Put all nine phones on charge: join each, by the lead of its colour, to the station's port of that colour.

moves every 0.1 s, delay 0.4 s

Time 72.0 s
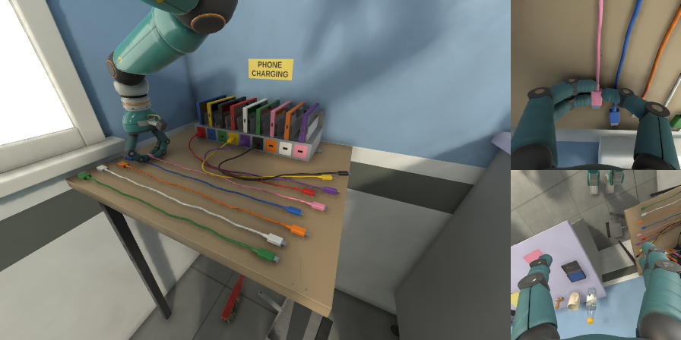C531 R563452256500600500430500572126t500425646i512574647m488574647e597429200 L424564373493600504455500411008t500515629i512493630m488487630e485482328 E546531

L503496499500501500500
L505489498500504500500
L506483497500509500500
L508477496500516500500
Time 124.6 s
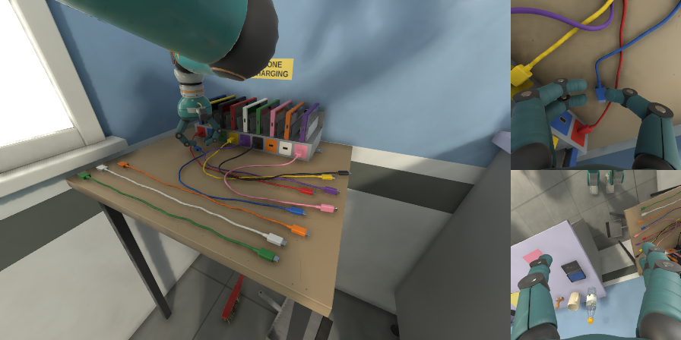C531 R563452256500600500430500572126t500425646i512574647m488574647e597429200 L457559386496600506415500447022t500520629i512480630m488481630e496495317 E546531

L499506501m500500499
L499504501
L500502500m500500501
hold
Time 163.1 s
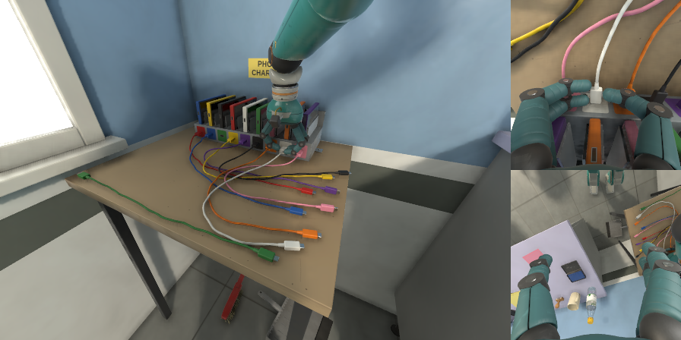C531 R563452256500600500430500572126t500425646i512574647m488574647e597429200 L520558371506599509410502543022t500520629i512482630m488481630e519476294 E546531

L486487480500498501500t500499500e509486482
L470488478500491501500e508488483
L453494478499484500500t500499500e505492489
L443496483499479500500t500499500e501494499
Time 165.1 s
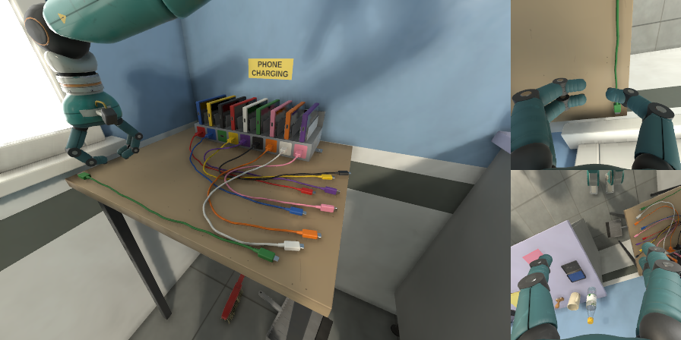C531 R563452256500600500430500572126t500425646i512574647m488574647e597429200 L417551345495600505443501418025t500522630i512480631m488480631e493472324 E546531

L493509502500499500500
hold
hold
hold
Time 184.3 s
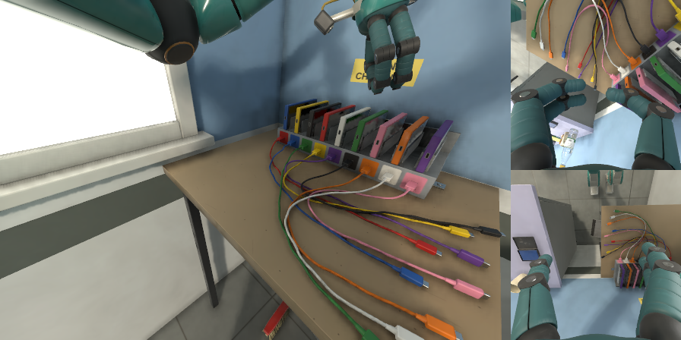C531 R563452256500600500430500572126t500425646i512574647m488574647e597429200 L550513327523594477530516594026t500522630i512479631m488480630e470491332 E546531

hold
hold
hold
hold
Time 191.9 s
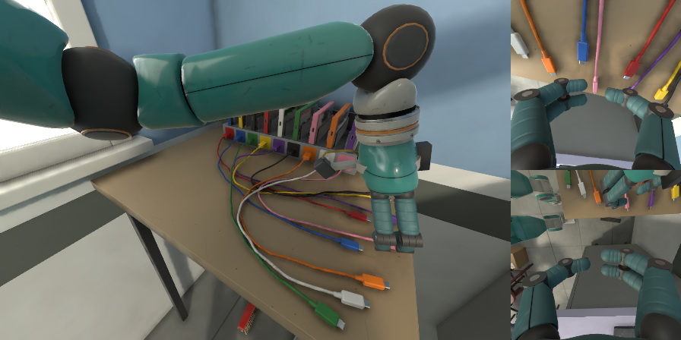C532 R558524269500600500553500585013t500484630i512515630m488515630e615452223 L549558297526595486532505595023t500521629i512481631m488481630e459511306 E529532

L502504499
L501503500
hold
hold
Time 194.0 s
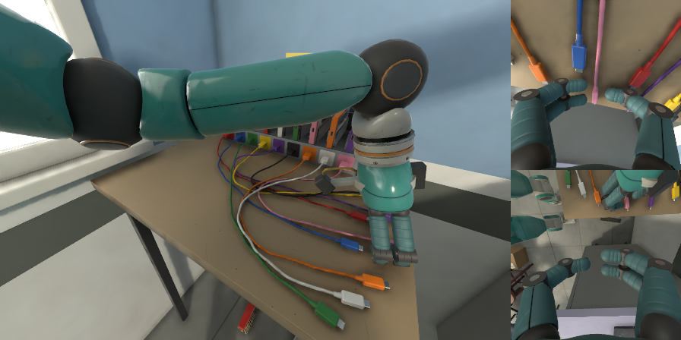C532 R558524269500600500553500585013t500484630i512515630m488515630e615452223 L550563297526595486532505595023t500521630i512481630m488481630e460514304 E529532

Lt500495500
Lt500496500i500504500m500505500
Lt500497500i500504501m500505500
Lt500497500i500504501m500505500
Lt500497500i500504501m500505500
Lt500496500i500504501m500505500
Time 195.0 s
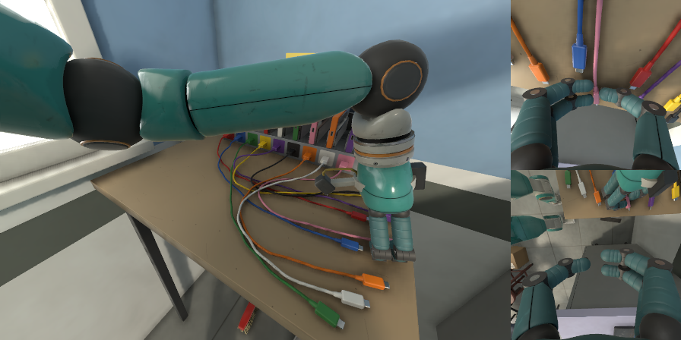C532 R558524269500600500553500585013t500484630i512515630m488515630e615452223 L550564297526595486532505595006t500513630i512489630m488490631e460514304 E529532

Lt500483488i500511493m500514491
Lt500485490m500513492
Lt500485490
Lt500486491i500509495m500512493
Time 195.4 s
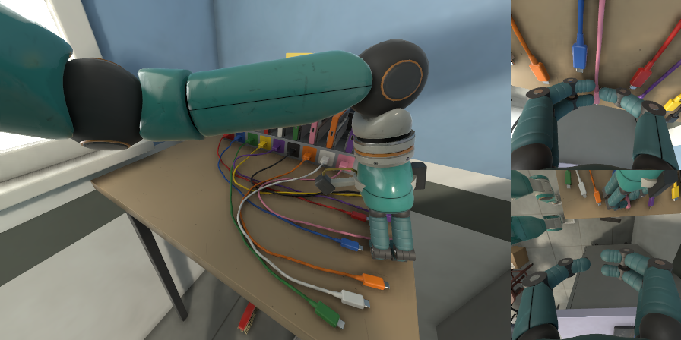C532 R558524269500600500553500585013t500484630i512515630m488515630e615452223 L550564297526595486532505595003t500511629i512492629m488492631e460514304 E529532

Lt500489493i500507497m500510495
Lt500487492i500508496m500512494
L499499500t500485490i500510495m500513492
L498496500m500514492
L497492501t500487492i500508496m500512494
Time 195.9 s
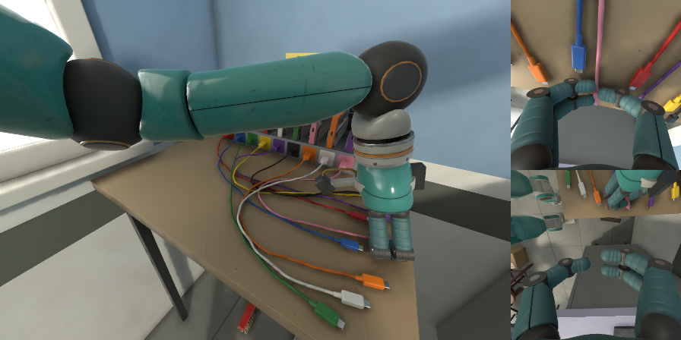C532 R558524269500600500553500585013t500484630i512515630m488515630e615452223 L550564297526595486532505595002t500511629i512492629m488492631e460514304 E529532

L495487503500499500500t500489493i500507496m500511494
L490474510500496500500
L484462518500492500500
L483467524500485500500
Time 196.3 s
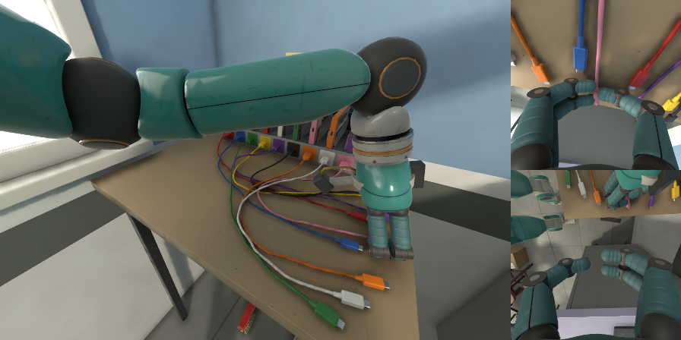C532 R558524269500600500553500585013t500484630i512515630m488515630e615452223 L549563297526596486532505595002t500511629i512492629m488491631e460514304 E529532

L485479527500478500500t500488492i500508496m500512494
L487488528500475500500m500511494
L488491529500474500500
L488492527500475500500
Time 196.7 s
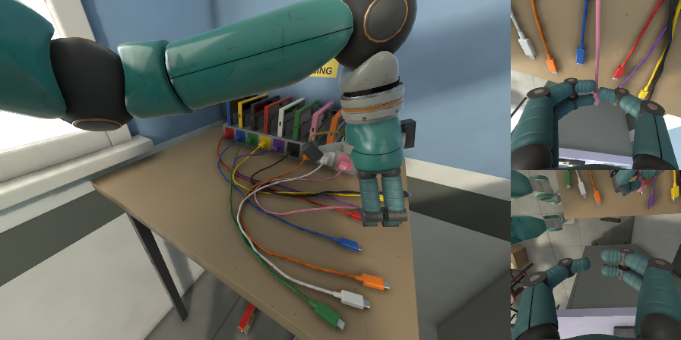C532 R558524269500600500553500585013t500484630i512515630m488515630e615452223 L543549304528595490519505598002t500511630i512492630m488492631e454508309 E529532

L488492527500475500500
L488492528500475500500
L488493528500475500500
L489492528501474500500
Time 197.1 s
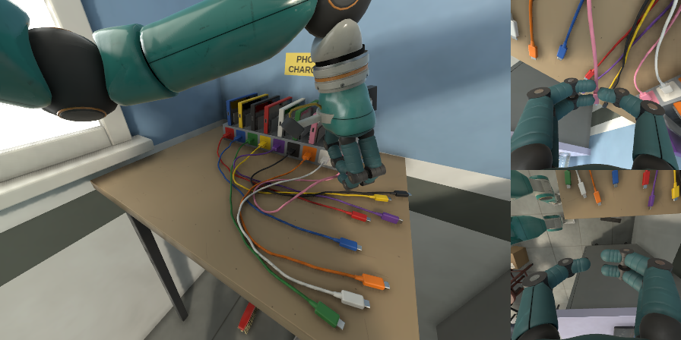C532 R558524269500600500553500585013t500484630i512515630m488515630e615452223 L537544317530595501480505598002t500511630i512492630m488492631e448507311 E529532

L489493528501475500500
L491495530500476500500
L494498531500477500500
L499501527501484500500
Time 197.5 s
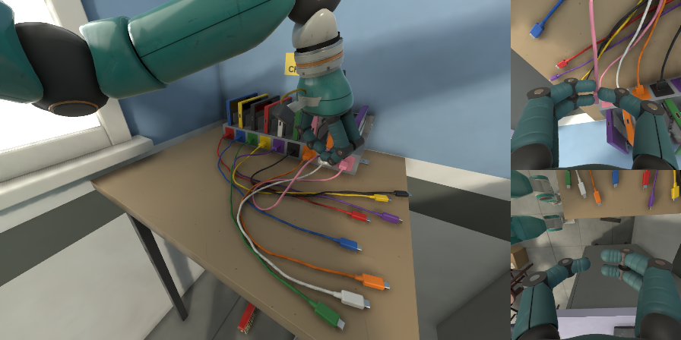C532 R558524269500600500553500585013t500484630i512515630m488515630e615452223 L532541330527595513444504583002t500511630i512492630m488492631e445505312 E529532

L504505523501490500500
L506507518
L507508513500498500500
L506506509
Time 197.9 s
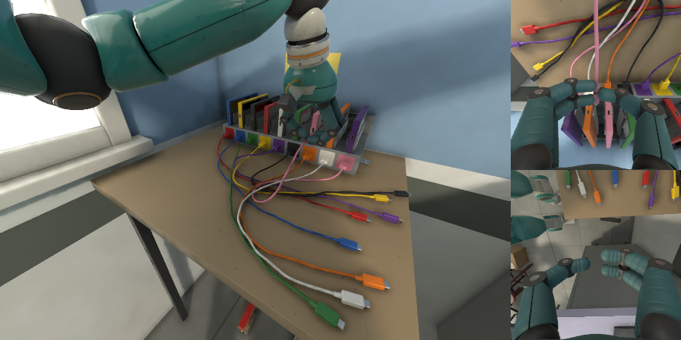C532 R558524269500600500553500585013t500484630i512515630m488515630e615452223 L529540343521595522421504561002t500511630i512492630m488492631e447504313 E529532

L504504506
R500501500
hold
hold
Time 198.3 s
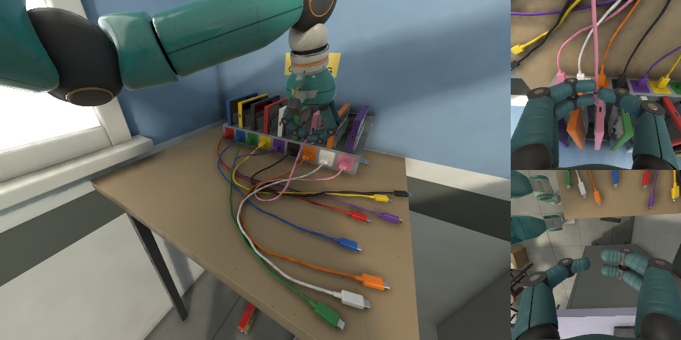C532 R558524269500600500553500585013t500484630i512515630m488515630e615452223 L531542349520595523417504556002t500511630i512492630m488492631e450503312 E529532

hold
L500500502500501500500t500487491i500509495m500512493
L500500504t500485490i500510494m500514492
L500499506501501500500i500511494
L500499508501501501500t500485489m500514491
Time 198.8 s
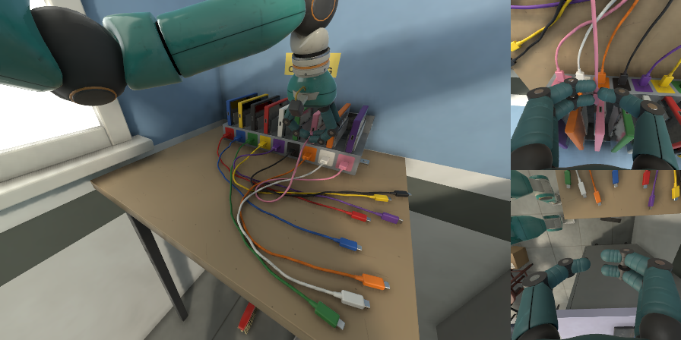C532 R558524269500600500553500585013t500484630i512515630m488515630e615452223 L532543350520595523418504556002t500511630i512492630m488492631e451503312 E529532

L501499508
L503500506500501500500
L503500505
L502500504
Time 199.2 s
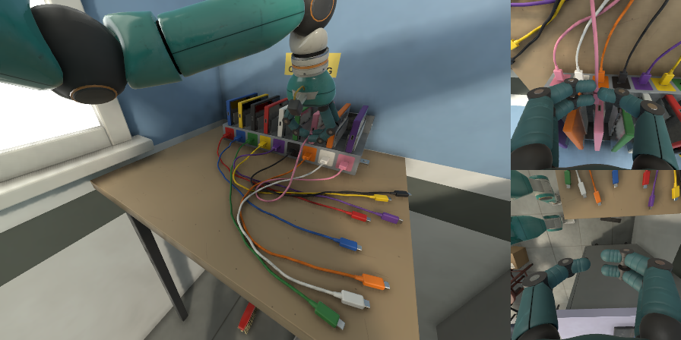C532 R558524269500600500553500585013t500484630i512515630m488515630e615452223 L532543351520595523418504558002t500511630i512492629m488492631e452502313 E529532

L503500504t500483488i500512493m500515491
L503500504t500482487i500513492m500517490
Lt500480485i500515491m500518488
Lt500479483i500515490m500519487
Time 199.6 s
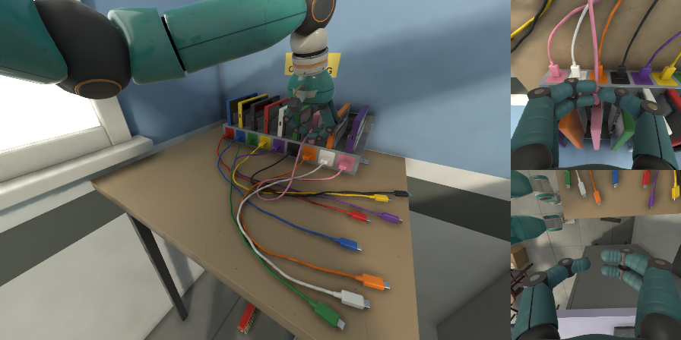C532 R558524269500600500553500585013t500484630i512515630m488515630e615452223 L533543354520595523419503559002t500511630i512492630m488492631e454501313 E529532

hold
Lt500479484
hold
hold
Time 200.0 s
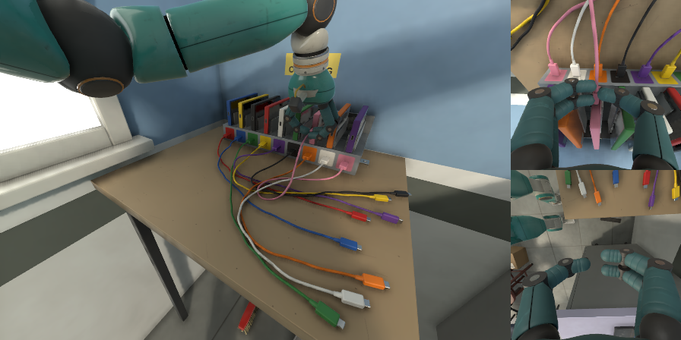C532 R558524269500600500553500585013t500484630i512515630m488515630e615452223 L533543355520595523419503559001t500511630i512493629m488492631e454501313 E529532

L503501504501500499500
L504501505502500499500
L504501506502500499500
L505501507502500498500
L505501508502500498500
L505502508502500499500
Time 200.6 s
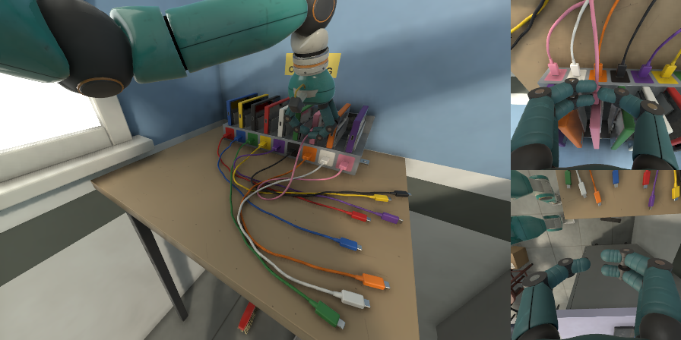C532 R558524269500600500553500585013t500484630i512515630m488515630e615452223 L533543355520595524419503558001t500511630i512493629m488492631e454501313 E529532

L506502508
hold
hold
L503501505t500481486i500512493m500517489
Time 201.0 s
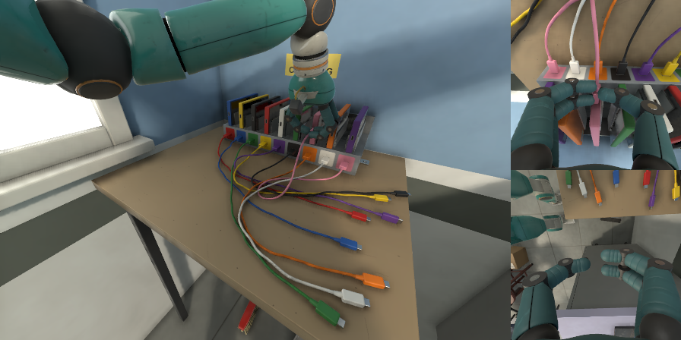C532 R558524269500600500553500585013t500484630i512515630m488515630e616452224 L534543356522594526419503558001t500511629i512493628m488491631e454501313 E529532

L501500502t500490493i500504498m500508495
R501500502 L501500501t500502498i500495501m500497498
L500500500t500506500i500492502m500493499
Lt500507501i500492503m500492500
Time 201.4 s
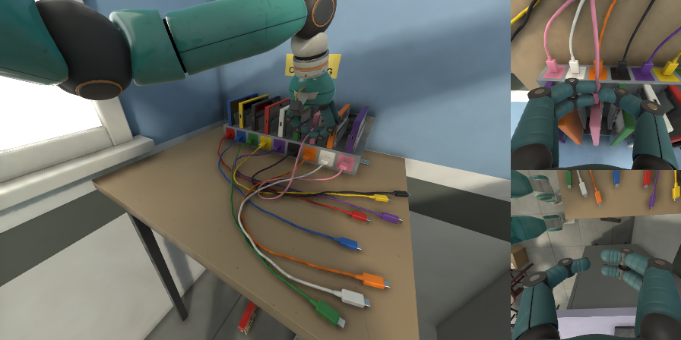C532 R558524269500600500553500585013t500484630i512515630m488515630e616452224 L534543356522594527419502558001t500511629i512493628m488492631e454501313 E529532

Li500494502
L500496499t500502501i500498501m500498501
R499501500 L498490496
R495504503500499500500 L494482491t500499500
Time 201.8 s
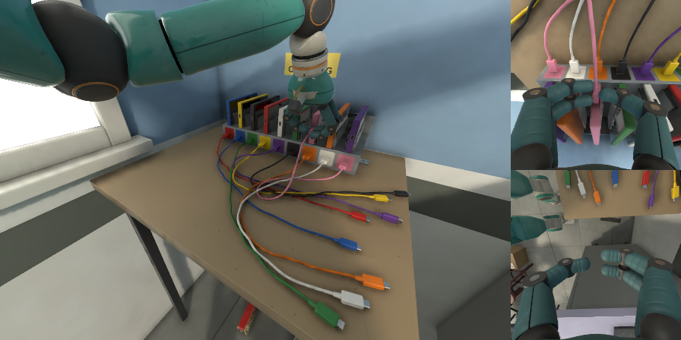C532 R558524269500600500553500585013t500484630i512515630m488515630e615452223 L533543356522594527419502558012t500515629i512486630m488486630e452502313 E529532

R489508506500497500500 L490477485499502500500t500503500i500497500m500497500
R480515512500495499500 L488478482498509500500i500496500
R471521517500493499500 L487483480497518500500
R464526521500491500500 L489489483496523500500
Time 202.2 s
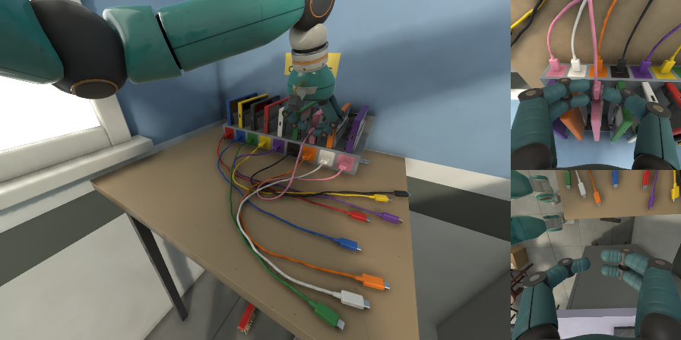C532 R557524269500600500553500585013t500484630i512515630m488515630e615452223 L533540354522594527419502558016t500517630i512484631m488484631e452501313 E529532

R460530524500489501500 L491492487496526500500
R459532524500489500500e464521537 L493494488496527500500
R460531523501490500500 L494494489496527500500
R465530520501491500500 L494494489496526500500
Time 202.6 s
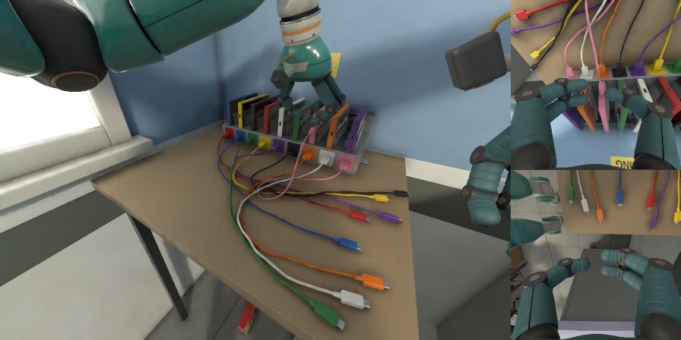C532 R547532275500600500545500589013t500484630i512515630m488515630e609456234 L528531346527594520431505572022t500520630i512481631m488481631e445499315 E529532

R472529515501492500500 L494495489496526500500
R484524509501494500500 L495496490496524500500
R493519503 L496496491497520500500
R499513499500499501500 L498497493498515500500
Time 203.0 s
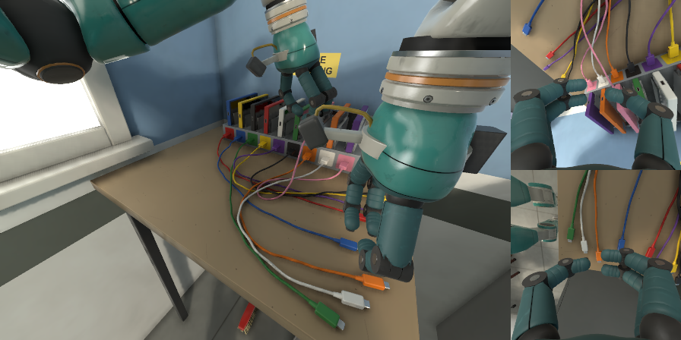C532 R529546285500600499531501595013t500484630i512515630m488515630e594466250 L525528340531595502466510593023t500520630i512480631m488481631e440497316 E529532

R502508497 L499498496499509500500
L499499499499504500500
L500500500
R500500500 L500501500500500500500
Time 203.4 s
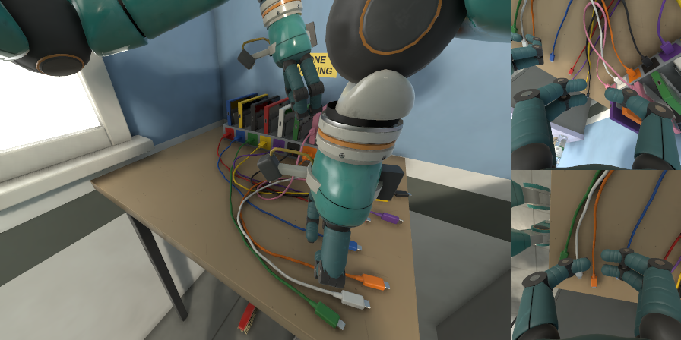C532 R523556288500600500524500597013t500484630i512515630m488515630e585474255 L523526336530594486498515599023t500520630i512480631m488481631e440495316 E529532

hold
L500500500
R502502499500501500500
R504504498500502500500
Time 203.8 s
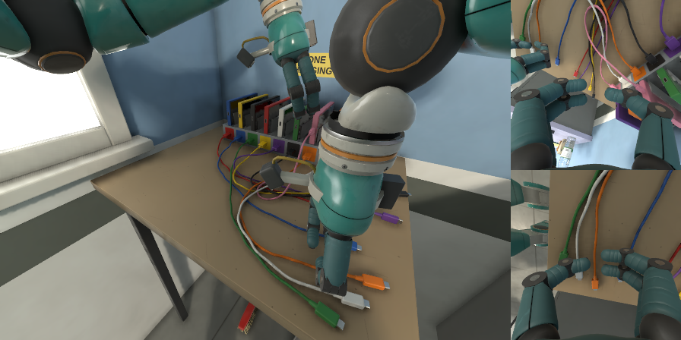C532 R524557288500600500523500597013t500484630i512515630m488515630e586476254 L522526335529594483504516599023t500520630i512480631m488481631e441494317 E529532

R506508497501503500500
R507510496501503500500
R505509497500502500500
R503507499
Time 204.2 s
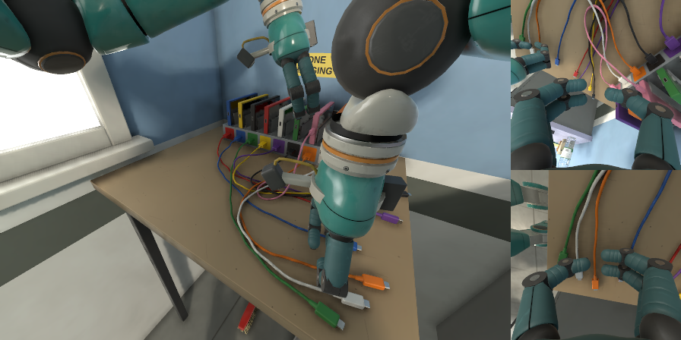C532 R524558288500600500525500597013t500484630i512515630m488515630e586476254 L522526335529594484504516599023t500520630i512480631m488481631e441494317 E529532

R502505499
R501503500
hold
hold
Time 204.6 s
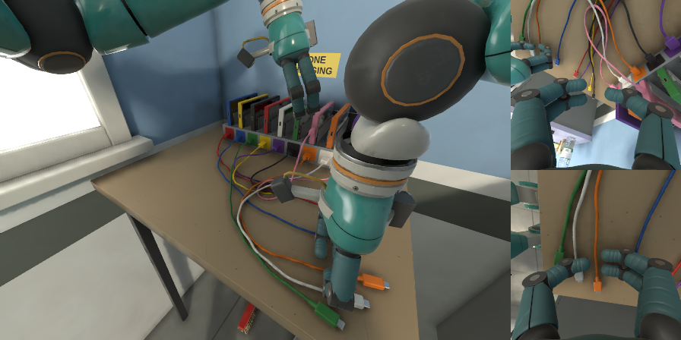C532 R527561286500600500528500596013t500484630i512515630m488515630e588478253 L522526335529594484504516599023t500520630i512480631m488481631e441494317 E529532

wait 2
R500501500
R500502500
R500503500
R500503500
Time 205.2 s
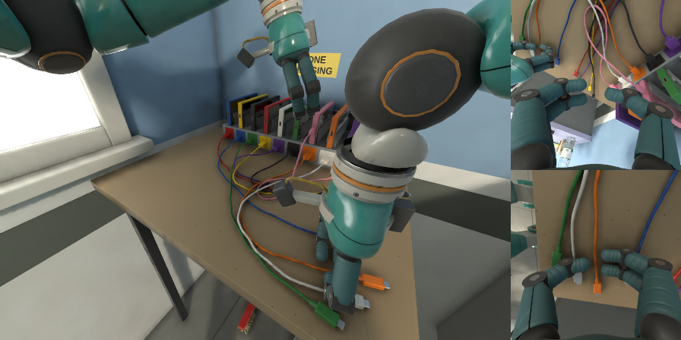C532 R527563286500600500528500596013t500484630i512515630m488515630e588479252 L522526335529594484504516599023t500520630i512480631m488481631e441494317 E529532

R500503500
R500500500
hold
hold
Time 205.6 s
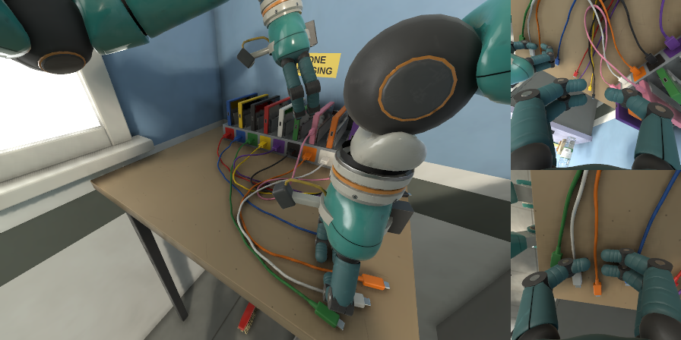C532 R527563286500600500528500596013t500484629i512515630m488515630e588479252 L522526335529594484504516599023t500520630i512480631m488481631e441494317 E529532

hold
hold
hold
hold
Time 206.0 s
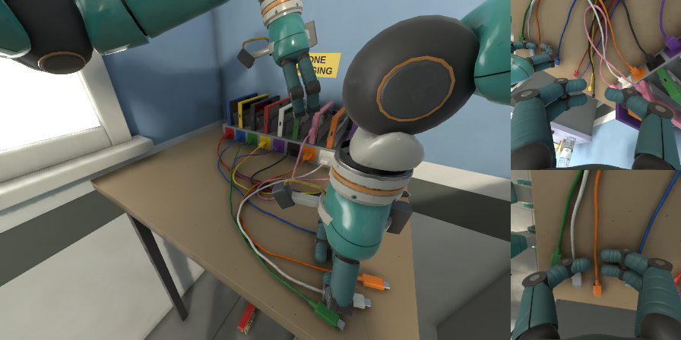C532 R527563286500600500528500596013t500484629i512515630m488515630e588479252 L522526335529594484504516599023t500520630i512480631m488481631e441495317 E529532

R500501500t500504500i500496500m500496500
Rt500505500
Rt500505500i500495500m500495500
R501501500t500504500i500495500m500495500
Rt500503500i500495500m500495500
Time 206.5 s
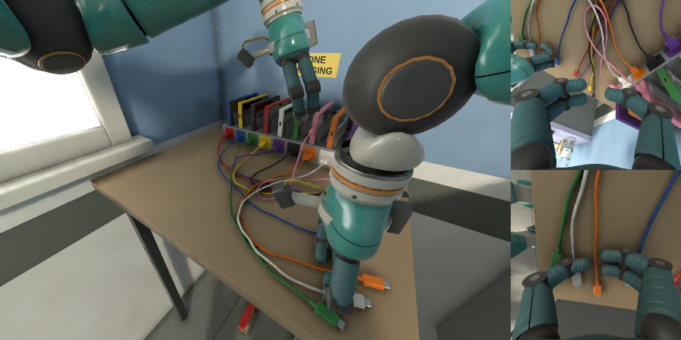C532 R527563286500600500528500596013t500484629i512515630m488515630e588479252 L522526335529594484504516599023t500520630i512480631m488481631e441494317 E529532

Rt500503500i500495500m500495500
Rt500503500i500495500m500495500
R500501500t500504500i500495500m500495500
Rt500504500i500495500m500495500
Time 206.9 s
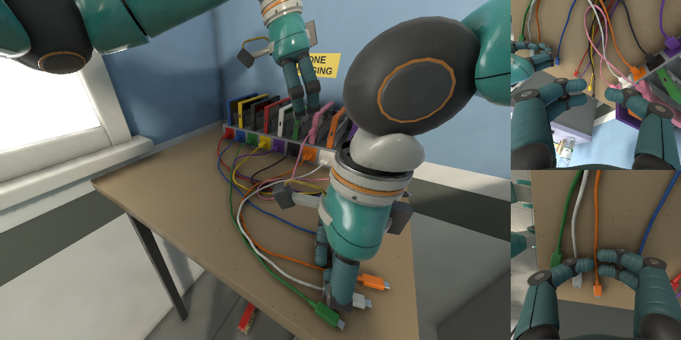C532 R527563286500600500528500596002t500490629i512509630m488509630e588480252 L522526335529594484504516599023t500520630i512480631m488481631e441494317 E529532

Rt500500499i500497500m500497500
Rt500503498i500497498m500497498
Rt500505497i500496497m500496497
Rt500507496i500495497m500495497
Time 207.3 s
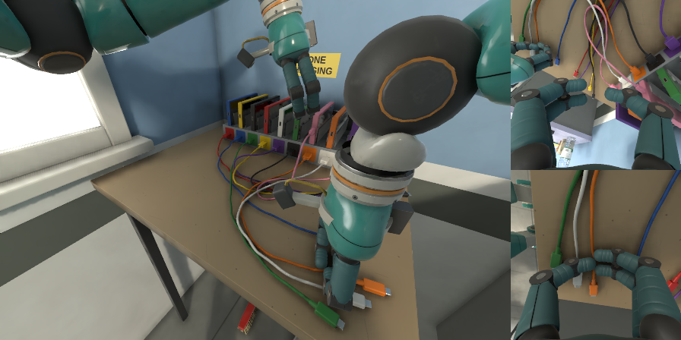C532 R527563286500600500528500596000t500491630i512505631m488505631e588479252 L522526335529594484504516599023t500520630i512480631m488481631e441494317 E529532

hold
hold
hold
hold
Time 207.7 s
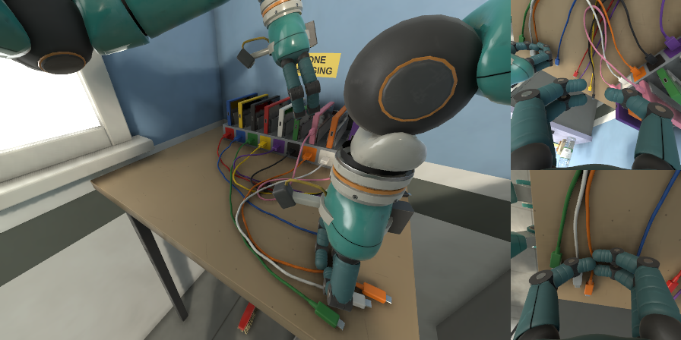C532 R527563286500600500528500596000t500491630i512504631m488504631e588479252 L522526335529594484504516599023t500520630i512480631m488481631e441495317 E529532

R500499500t500508495i500494496m500494496
R500496500t500510493i500492495m500493495
R500490500
R499484500501500499500m500492495
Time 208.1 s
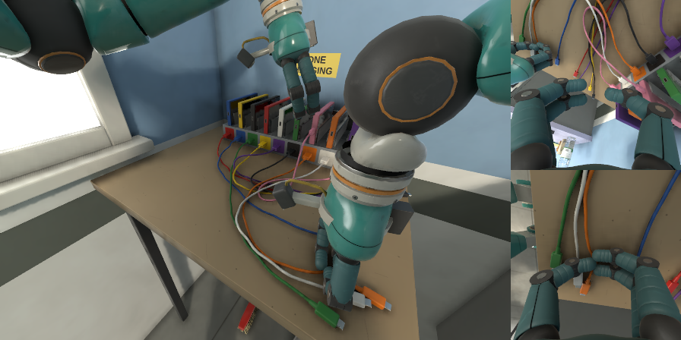C532 R527563286500600500528500596000t500492630i512504631m488504631e588479252 L522526335529594484504516599023t500520630i512480631m488481631e441494317 E529532

R497476504503497496500
R493470509507492493500
R489475514511488489500
R488485518513485486500
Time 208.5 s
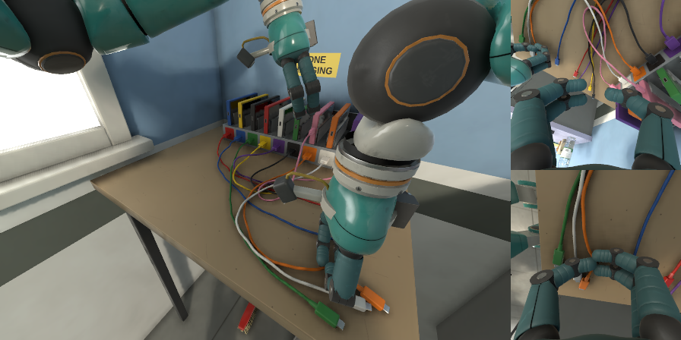C532 R527559286501600501528499596000t500492630i512503631m488504630e588477252 L522526335529594484504516599023t500520630i512480631m488481631e441494317 E529532

R487491519515484484500
R487493519516484484500e466485515
R487493519515484485500
R487493519515484485500
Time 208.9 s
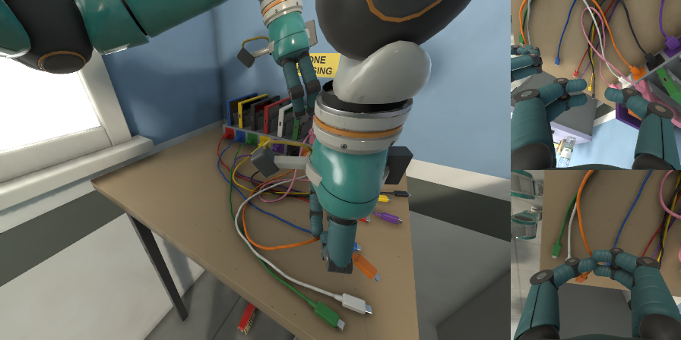C532 R524550291512598514514484598000t500492630i512503631m488504630e584470256 L522526335529594484504516599023t500520630i512480631m488481631e441494317 E529532

R487493519515484485500
R488494519515484484500
R489494519515484484500
R488494519515483485500e471495503
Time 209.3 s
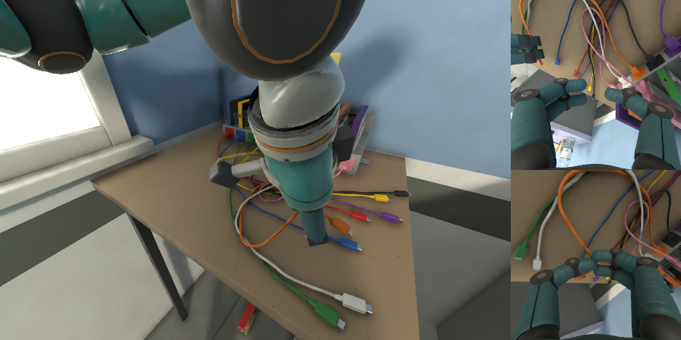C532 R519546301528587541483462591000t500492629i512503631m488504630e570463262 L522526335529594484504516599023t500520630i512480631m488481631e441494317 E529532

R488494519515483485500e472496502
R488494519515484485500e473499502
R489495519515484485500e476502502
R489495521515484485500e477503500
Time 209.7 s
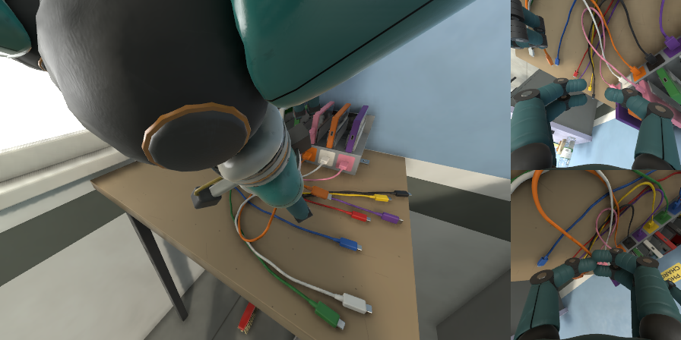C532 R513542311532564570448451570000t500492629i512503630m488504630e553461265 L522526335529594484504516599023t500520630i512480631m488481631e441494317 E529532

R490495523515484485500e479504499
R492496525514485486500e483506499
R495500526509489490500
R499501525505494495500e500510500
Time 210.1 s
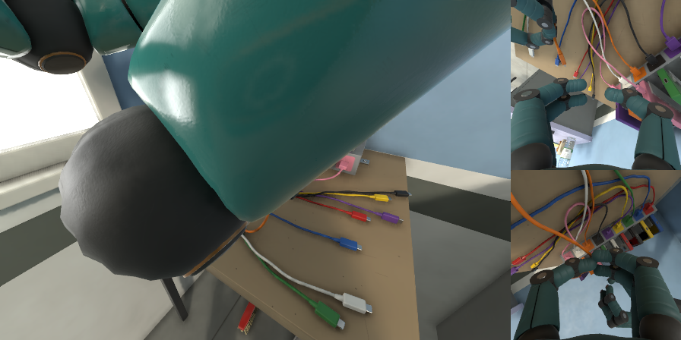C532 R508539319526542587425452545000t500492629i512503630m488504630e545460266 L522526335529594484504516599023t500520630i512480631m488481631e441495317 E529532

R501502518503498498500e507511501
R502502510e508510501
R501502505
hold
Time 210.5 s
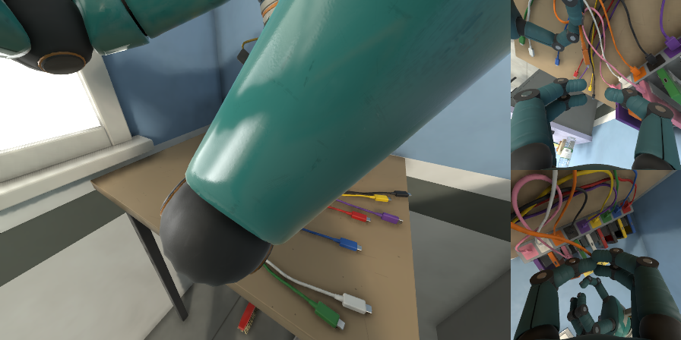C532 R505538331514522597410461522000t500492629i512503630m488504630e538463265 L522526335529594484504516599023t500520630i512480631m488481631e441495317 E529532

hold
hold
hold
L498502500498499501500
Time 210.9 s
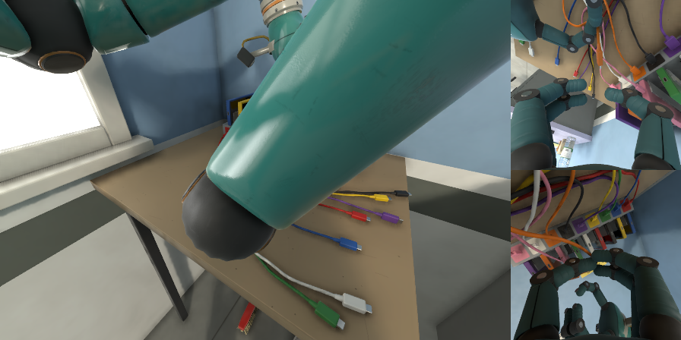C532 R505538335513520597410462520000t500492629i512503630m488504630e540467266 L522525335529594484504516599023t500520630i512480631m488481631e441494317 E529532

L496504501496498502500
L493507502494496504500
L490510502492494506500
L488513502489493507500
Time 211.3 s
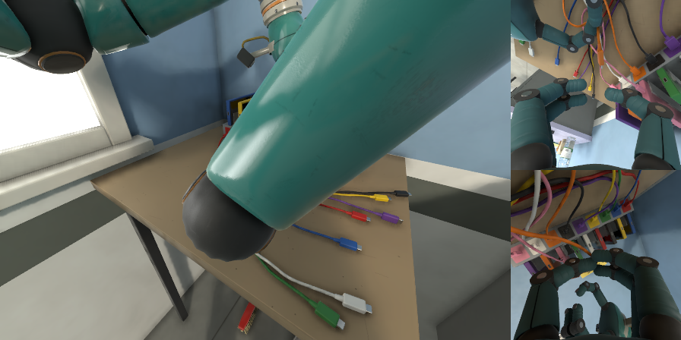C532 R505538335513520597410462520000t500492629i512503630m488504630e540467266 L522526335529594483504516599023t500520630i512480631m488481631e441494317 E529532

L487515502488493508500
L488516501489493507500e502498500
L490517500491494506500e500496501
L495514499495497504500e500499500
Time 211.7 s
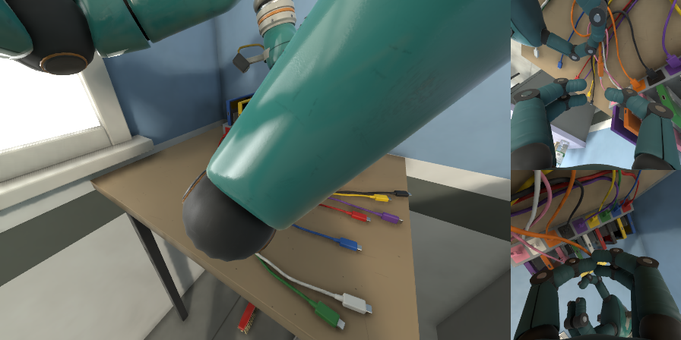C532 R505538335513520597410462520000t500492629i512503630m488504630e540467266 L518530336523594473493529595023t500520630i512480631m488481631e442495316 E529532

L499512497498499502500e500503499
L501507497
L501503498
L501502499
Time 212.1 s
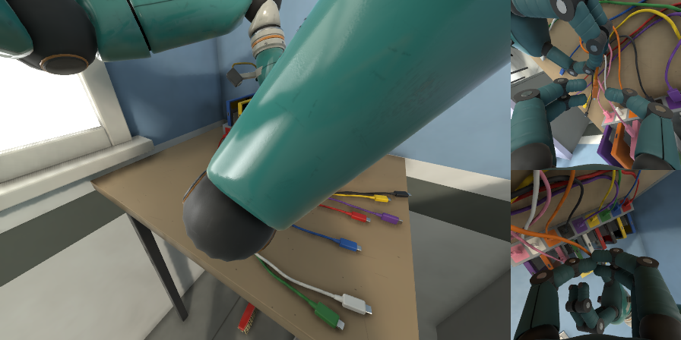C532 R505538335513520597410462520000t500492629i512503630m488504630e540467265 L514536336518591463483540590023t500520630i512480631m488481631e442495316 E529532

L500501500
hold
hold
L500500500500499498500t500498499i500501499m500501499
